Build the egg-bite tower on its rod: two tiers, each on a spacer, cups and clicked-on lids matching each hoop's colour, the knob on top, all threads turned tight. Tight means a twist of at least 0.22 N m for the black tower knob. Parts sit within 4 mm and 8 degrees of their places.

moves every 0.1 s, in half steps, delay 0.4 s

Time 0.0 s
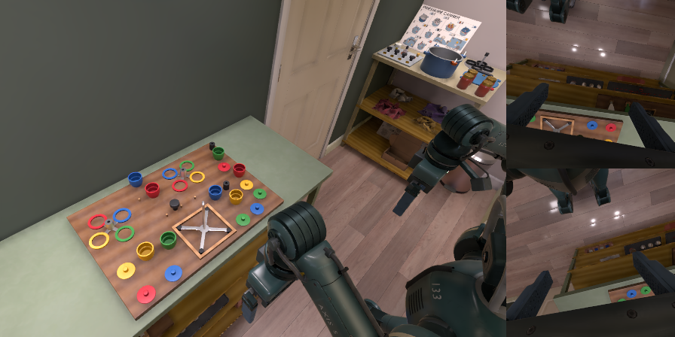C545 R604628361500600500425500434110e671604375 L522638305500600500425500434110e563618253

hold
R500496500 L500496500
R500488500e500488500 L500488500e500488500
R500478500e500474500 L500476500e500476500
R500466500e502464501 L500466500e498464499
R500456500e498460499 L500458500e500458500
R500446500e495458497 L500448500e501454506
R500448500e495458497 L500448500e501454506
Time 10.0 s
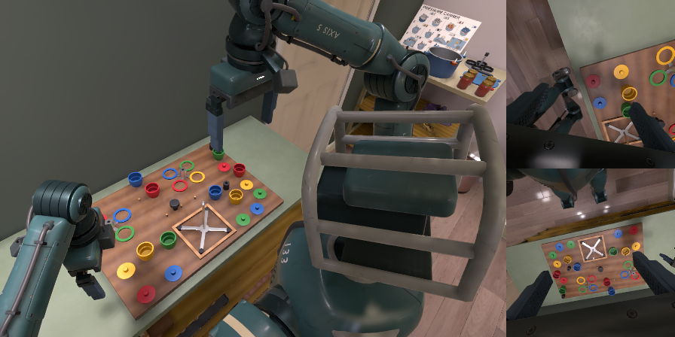C545 R502582353500600500430500429110e568558372 L435651321500600500473500596110e435623251

hold
hold
hold
hold
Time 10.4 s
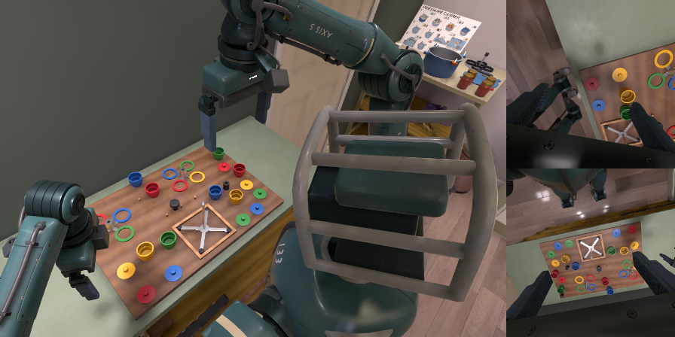C545 R501582353500600500430500429110e566558372 L434651321500600500473500596110e433623251

R500500514498504499460 L495500511499500502460
R497500532497510498460 L487500528498500506460
R493502564495516497460 L478502555497500510460e491476547
R491506587495522494460 L468506575497500515460e491466565
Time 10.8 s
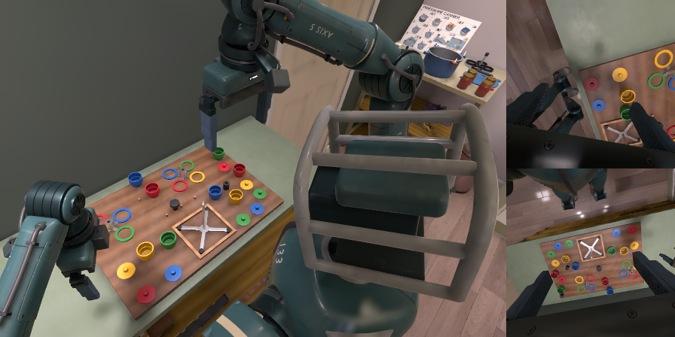C545 R500582353500600500430500429110e566558372 L434651320500600500473500596110e433623251

R493522596490530493460 L461518585496500516460e492468576
R494542591490532493460 L461534585494500518460e493486581
R494566577490532493467 L465552580495500521500e496500578
R494584560489530495500 L466564574495500521500
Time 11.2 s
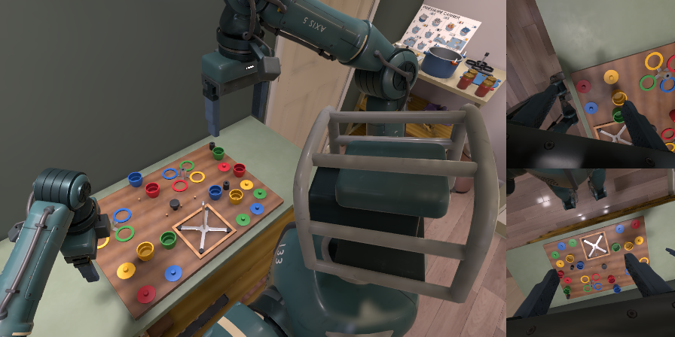C545 R500582363502600498424500435085e565559376 L430652329495600499473500596083e432621257

R497594549491530496500e519518548 L469572571496500519500
R497598545491530496500e519524553 L470574569497500518500
R497598545490530497500e513534561 L469574567496500519500
R496596546490528497500 L469574567496500519500
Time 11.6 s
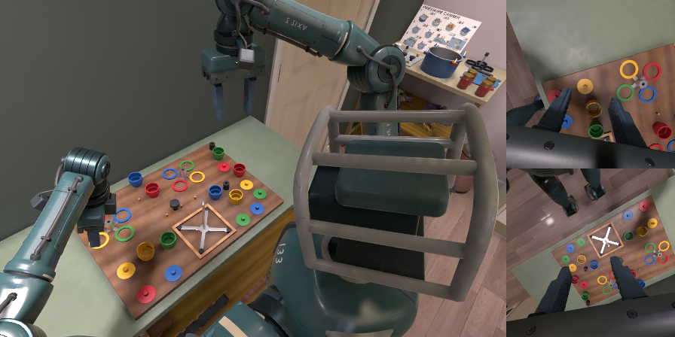C545 R498593381505599489411500455049e565563386 L422660346481598494473501596047e431617274

R496596546490528497500e509542556 L470576569496500519500
R496596544488530499500e510548559 L471574568496502519500
R496596544490530500500e510554561 L473570565497502518500
R495596545490528500500e510558559 L475564559497500515500
